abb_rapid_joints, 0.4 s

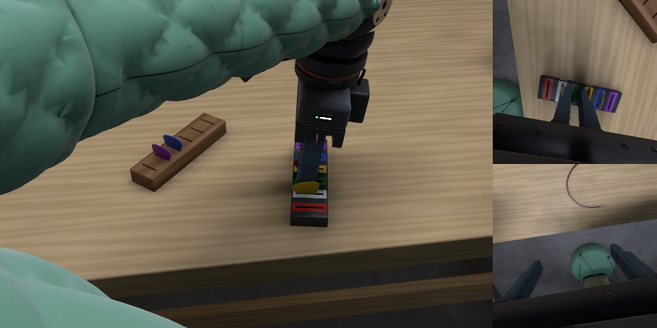R joints 104 23 -83 108 -74 97 -93, 638 71 217, 0 0 -100, 0 -100 0, 110. L joints 118 56 -124 108 95 -79 121, 754 374 35, 4 12 -99, 96 -29 0, 13. Torso joints 478. Camera 250 529 463, 77 -13 -63, -19 -98 -3
T_ROB_R: MoveAbsJ [104.4,23.3,-83.4,108.4,-73.9,97.2,-93.1], vmax, fine, tool0;
T_ROB_R: g_MoveTo 110.0;
T_ROB_L: MoveAbsJ [117.9,55.6,-123.9,107.8,95.0,-79.0,120.8], vmax, fine, tool0;
T_ROB_L: g_MoveTo 13.0;
Set_torso [477.9];

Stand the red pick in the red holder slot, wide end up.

T_ROB_L: MoveAbsJ [118.7,55.8,-123.1,107.6,95.7,-80.3,120.5], vmax, fine, tool0;
